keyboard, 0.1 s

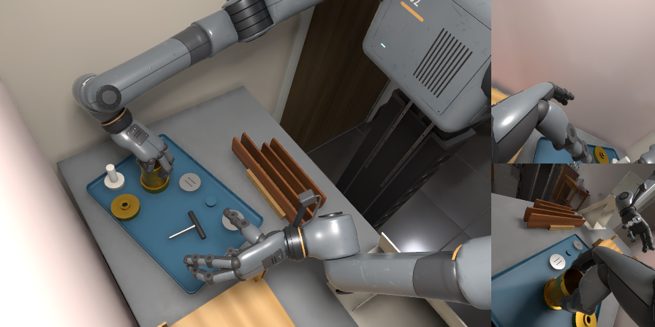R -134 743 491, 0 100 0, 89 0 -45, 48, tips 17 13 124, 26 78 125, 6 77 125, -14 43 56. L 13 635 265, -79 37 48, 52 -1 86, 96, tips 17 13 122, 29 -106 123, 6 -107 125, -13 -40 67. Base. Camera 832, 10 82 56, 99 -12 0

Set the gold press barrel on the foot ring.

R> d5 r1 s8 x15
